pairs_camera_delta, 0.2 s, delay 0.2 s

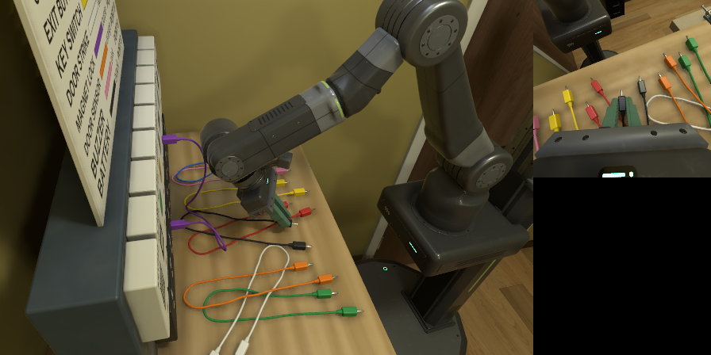R 37 87 799, 52 67 53, -11 67 -74, 13. Camera 643, 7 -73 -68

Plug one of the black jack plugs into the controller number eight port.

position x=+0 y=-77 z=-64 rotation rx=+0.2 ry=+2.0 rz=+1.6 grip=-13
